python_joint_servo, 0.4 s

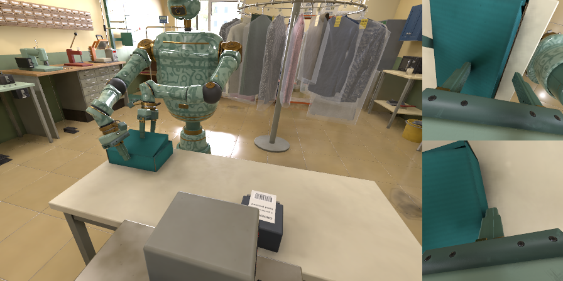R joints 60 12 -54 53 95 -94 -34, 574 -84 881, -1 37 -93, 100 1 -1, 0. L joints 67 -1 -89 90 83 -112 37, 410 -80 914, 28 0 -96, -96 -1 -28, 80. Torso joints 382. Base. Camera 1166 432 1328, -86 -22 -45, -26 96 2
right.servo_j([1.054, 0.217, -0.937, 0.928, 1.657, -1.648, -0.595])
right.gripper.move(0.000)
left.servo_j([1.178, -0.012, -1.548, 1.579, 1.446, -1.953, 0.650])
left.gripper.move(0.080)
torso.move(0.382)
base.move(0.000, 0.000, 0.000)

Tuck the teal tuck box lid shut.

right.servo_j([1.055, 0.217, -0.936, 0.926, 1.658, -1.648, -0.596])
left.servo_j([1.169, -0.036, -1.476, 1.420, 1.632, -1.934, 0.495])
